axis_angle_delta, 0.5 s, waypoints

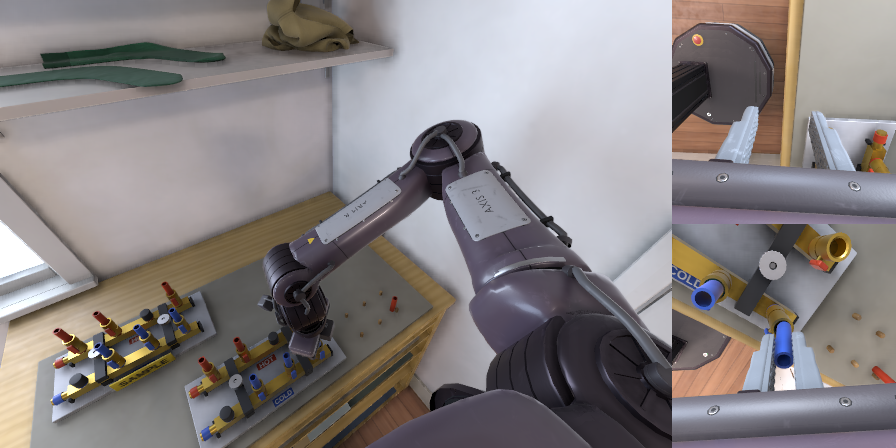R 389 -178 150, 12 -15 -98, 63 -75 19, 14. L 308 197 184, 0 0 -100, 100 -4 0, 46. Base. Camera 124 -47 761, 61 -43 -67, -57 -82 0

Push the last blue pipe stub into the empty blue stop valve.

right position: 0.0 0.0 -0.8; rotation: 0.73 0.68 -0.02 6.8; gripper: 0.0
left position: 0.0 0.0 0.0
base: 0.0 0.0 0.0
